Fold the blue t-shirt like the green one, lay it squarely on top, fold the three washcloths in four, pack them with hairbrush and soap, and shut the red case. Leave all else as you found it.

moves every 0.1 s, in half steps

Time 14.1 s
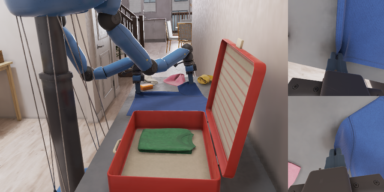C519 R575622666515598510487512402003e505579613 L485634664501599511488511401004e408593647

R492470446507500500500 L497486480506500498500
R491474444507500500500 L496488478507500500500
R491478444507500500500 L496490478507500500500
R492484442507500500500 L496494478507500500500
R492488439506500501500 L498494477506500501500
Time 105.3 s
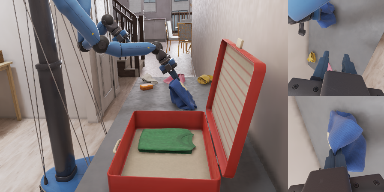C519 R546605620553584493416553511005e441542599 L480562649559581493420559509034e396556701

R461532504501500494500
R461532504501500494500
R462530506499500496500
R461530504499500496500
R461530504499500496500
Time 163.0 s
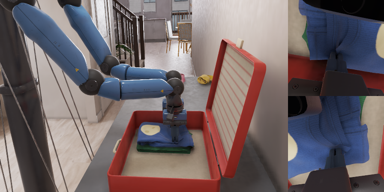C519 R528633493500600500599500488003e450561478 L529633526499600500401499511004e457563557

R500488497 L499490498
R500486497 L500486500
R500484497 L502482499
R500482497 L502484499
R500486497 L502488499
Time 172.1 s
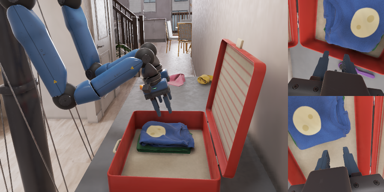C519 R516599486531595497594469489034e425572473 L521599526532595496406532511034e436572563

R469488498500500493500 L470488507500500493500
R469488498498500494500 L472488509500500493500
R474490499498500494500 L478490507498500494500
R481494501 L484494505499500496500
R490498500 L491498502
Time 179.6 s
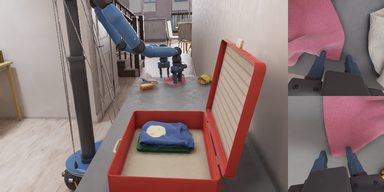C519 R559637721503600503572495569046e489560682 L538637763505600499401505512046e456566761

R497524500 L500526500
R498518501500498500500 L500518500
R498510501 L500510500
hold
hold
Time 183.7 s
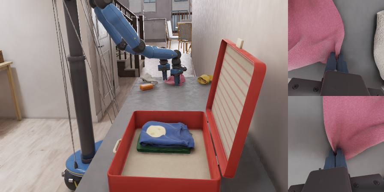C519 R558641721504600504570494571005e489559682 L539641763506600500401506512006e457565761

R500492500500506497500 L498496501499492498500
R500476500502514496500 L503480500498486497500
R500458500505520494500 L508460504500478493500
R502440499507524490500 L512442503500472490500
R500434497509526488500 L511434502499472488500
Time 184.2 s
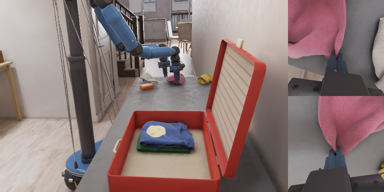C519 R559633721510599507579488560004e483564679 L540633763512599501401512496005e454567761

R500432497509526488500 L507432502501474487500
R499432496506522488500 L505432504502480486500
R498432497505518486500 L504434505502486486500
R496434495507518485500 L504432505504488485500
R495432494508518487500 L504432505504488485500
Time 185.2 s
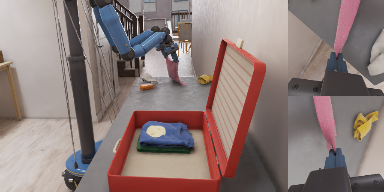C519 R557594718537592511588461528004e471570673 L542594765536592511412538473005e447570760

R496432495503504488500 L502430499503502490500
R496430495502504489500 L502430499502502489500
R496430495503502490500 L500430497503502488500
R496430495503502490500 L500432497504502489500
R498434494503502490500 L500434497503502490500
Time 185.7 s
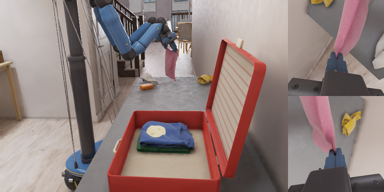C519 R556574717547587513584452524004e473569675 L543575765546588513416548476005e450569759

R499446496503502490500 L499446496501502492500
R499462498 L498462497
R499480498500500497500 L499480498502500496500
hold
R500500500
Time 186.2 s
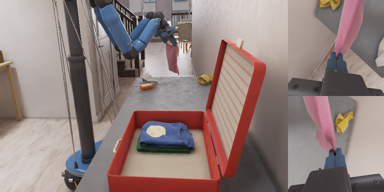C519 R556565716551585513582447523004e475568676 L543566764550585514418552477005e452568759

L500500500500500500500
hold
hold
hold
hold
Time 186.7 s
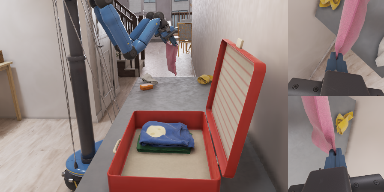C519 R556566716551585513582447523004e475568676 L543566764550585514418552477005e452568759

hold
hold
hold
hold
hold
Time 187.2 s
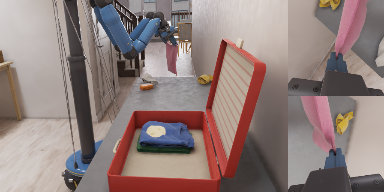C519 R556566716551585513582447523004e475568676 L543566764550585514418552477005e452568759

hold
hold
hold
hold
hold
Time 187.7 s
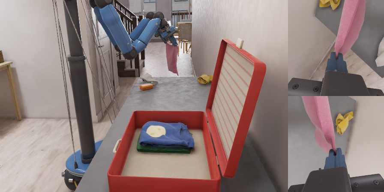C519 R556566716551585513582447523004e475568676 L543566764550585514418552477005e452568759

hold
hold
hold
hold
hold
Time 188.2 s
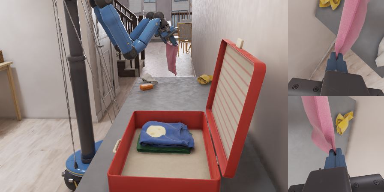C519 R556566716551585513582447523004e475568676 L543566764550585514418552477005e452568759

hold
hold
hold
hold
hold
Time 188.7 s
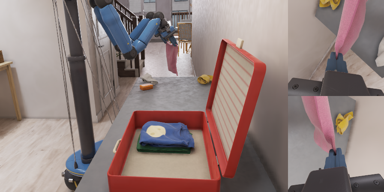C519 R556566716551585513582447523004e475568676 L543566764550585514418552477005e452568759

hold
hold
hold
hold
hold
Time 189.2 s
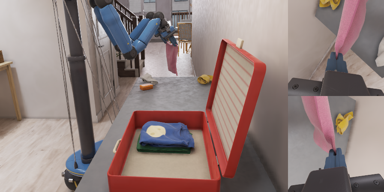C519 R556566716551585513582447523004e475568676 L543566764550585514418552477005e452568759

hold
hold
B500499499
B499494496
B497487491
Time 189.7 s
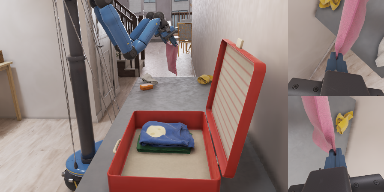C519 R556566715551585513582447523004e474568675 L543566763550585513418552477005e453568758

B494479485
B492471479
B491464474
B490460471
B488456468
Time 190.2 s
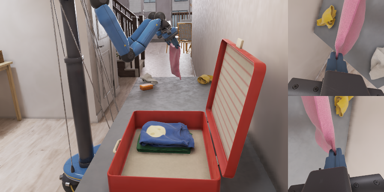C519 R556566684552585509584447516004e472568652 L547566733551585509416552484005e457568736

B487453465
B487450463
B486450463
B486449463
B486451463
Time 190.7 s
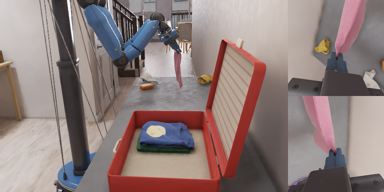C519 R551566635553585501585447504004e463568615 L549566685552585502415552496005e460568701

L498498501 B487453465
B489457468
B490462472
B491467476
B493473480
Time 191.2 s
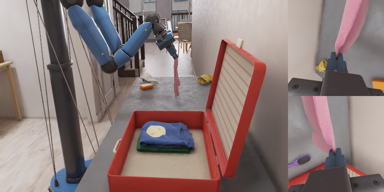C519 R541566594553585495585447493004e451568586 L545566644552585496415552506005e459568671

B496481485
R501498504500502500500 B497488491
hold
hold
hold
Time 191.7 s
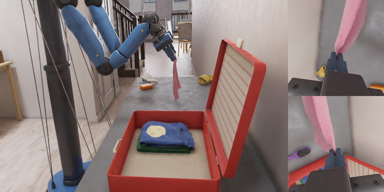C519 R538565585552585494584447490004e448568578 L544566634552585494415552509005e458568663

hold
hold
hold
hold
hold
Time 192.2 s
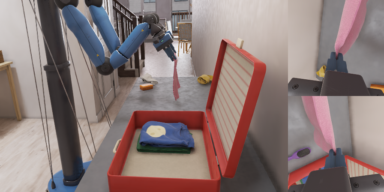C519 R538565585552585493584447490004e448568578 L544566634552585494415552509005e458568663

R500500503
hold
hold
hold
hold
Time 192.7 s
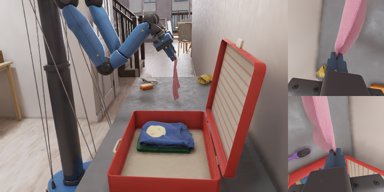C519 R538566585552585493584447490004e448568578 L544566635552585494415552509005e458568663

R518500497 L518500497
R538504494501500502500 L538504494501500502500
R557512493501500504500 L557510493500500503500
R566518491501500504500 L566518491501502504500
R563522491 L561524492501502504500
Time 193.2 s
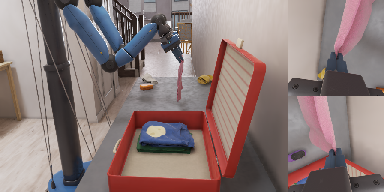C519 R549568584550586494586450490004e456564578 L555568633550587495414550510005e466564661

R553526491502500503500 L552526494
R538530494501500504500 L536528496500500503500
R525532497500502503500 L525530497500502503500
R512536499501502502500 L512534499501502502500
R502540499501500502500 L502540499501500502500
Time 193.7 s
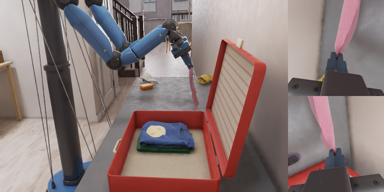C519 R559577582547588494587452489004e461561577 L565577632547588494413547510005e470561661

R493550500 L494550499
R488556501 L488558501
R486556501 L484556502
R482552503 L482552503
R478550504500500497500 L478548504500500497500
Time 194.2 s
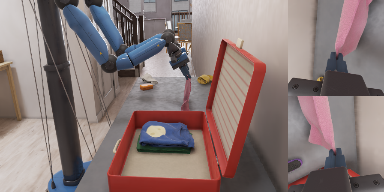C519 R556592582547588494588453490004e453565577 L562592632547588495412547510005e464565663

R472546503499500496500 L472546503499500496500
R467544502 L467544502499502496500
R464542504500500497500 L462542503499502496500
R459540505499500496500 L459540505499500496500
R456540505499500496500 L458540506
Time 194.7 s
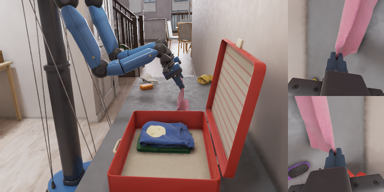C519 R547605583550586494586450490004e440571576 L553605633550586494414551510005e451571667

R455538506 L455538506500500497500
R455536506500500497500 L455536506499500496500
R456534505499500496500 L456536505499500496500
R456534505499500496500 L458534504
R456534505 L456532505500500497500
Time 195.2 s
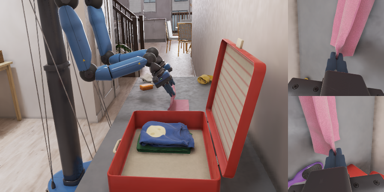C519 R535615585553585494584447491004e425575574 L541615635553585494416553510005e438574672

R456532505500502497500 L455532506499500496500
R455530506499502496500 L454530504499502496500
R452528506499500496500 L452528506
R449528505 L450526507500500497500
R450526507500500497500 L449526505499500496500
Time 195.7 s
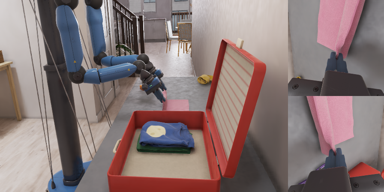C519 R521624586555583493582444490004e411576572 L527624636555583494418556510005e425576678

R450524507500500497500 L449526505
R449524505500500497500 L451524504
R449522505 L450522507
R449520505 L448520506
R448520506 L448518506
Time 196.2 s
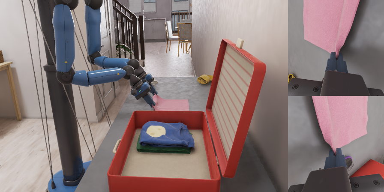C519 R507630588557582493581443491004e398575568 L513630638556582493418557510005e413575686

R448518506 L449516505
R456512505 L456514505
R470508503 L471510504
R486506501 L486504501
hold
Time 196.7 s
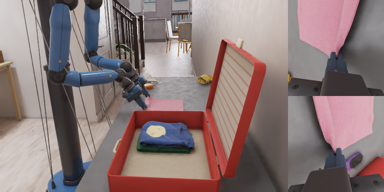C519 R497633589557582493581443490004e391573563 L503633639556582493418557510005e407573692

L500500500
hold
L500500500500500497500
R498498501
R500492500 L501494502501500502500
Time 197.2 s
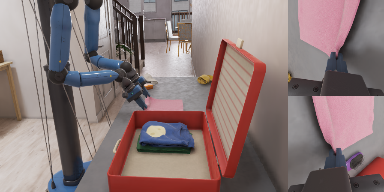C519 R497633589557582493582443491004e391573563 L503633639557582493419558510005e407573692

R504484499501500504500 L504484499502500506500
R510474500501500512500 L509472498500500510500
R514464499502500516500 L514462499501500514500
R519460499503500518500 L520462500503500518500
R522464499503500518500 L523466498503500518500
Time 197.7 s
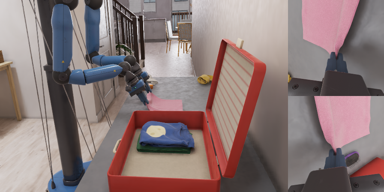C519 R500626589548588495587452490004e396574567 L506626639548588494413548510005e412575687

R527470500503502518500 L528470497503500518500
R532474499502502516500 L533474498502500516500
R536478498500500517500 L539478499502500516500
R540482498500500517500 L542480499502500516500
R546484498502500516500 L543484498503500518500
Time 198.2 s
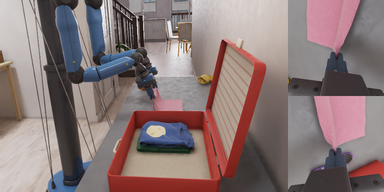C519 R510619589533594496594467489004e414576572 L516619638534594496407534511005e426576678

R546488498502500516500 L543488498502500516500
R545494497502500516500 L543494498502500516500
R542500496502500513500 L542500496502500513500
R542506496502500513500 L543506498502500513500
R542512496502500513500 L543512498502500513500
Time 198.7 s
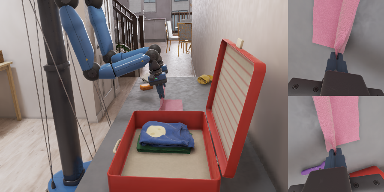C519 R522618588519598498597480489004e433573576 L528618638520598498403520512005e444573670

R542518496501500512500 L542518496501500512500
R542522496501500512500 L541522495501500512500
R539522496501500512500 L539522496501500512500
R535522497501500512500 L536522496501500512500
R532526496501500512500 L532526496501500512500
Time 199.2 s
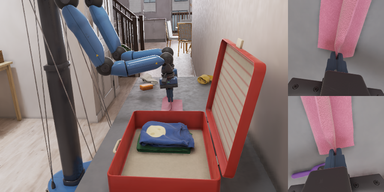C519 R533624587508600499599492488004e450567577 L539624636508600499401508512005e460567665

R530530497501500512500 L530530497501500512500
R528534497501500512500 L528534497501500512500
R526538498501500512500 L528538497502500509500
R520536497502500509500 L522536499502500509500
R515528497502500506500 L513528498500500507500
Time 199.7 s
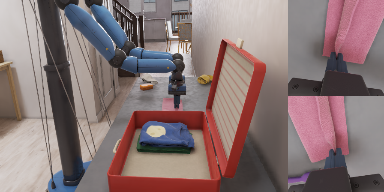C519 R541634586497600500599503488004e465558578 L547634636497600501401497512005e475558661

R507516500 L506516498501500504500
R501504502
R498500501498500501500 L498500501
hold
hold
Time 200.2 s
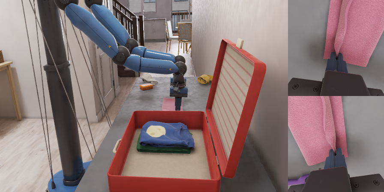C519 R542636586495600500599505488004e469555578 L548636636495600501401495512005e478555660

hold
hold
hold
R498498497
hold
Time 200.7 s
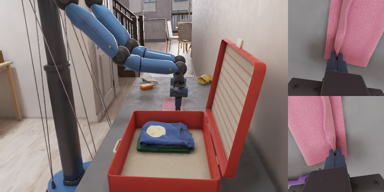C519 R542636586495600500599505488004e468555578 L548636636495600501401495512005e478555660

hold
hold
hold
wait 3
R503504500500500500531 L502502499498500501531
R506508501 L503506498
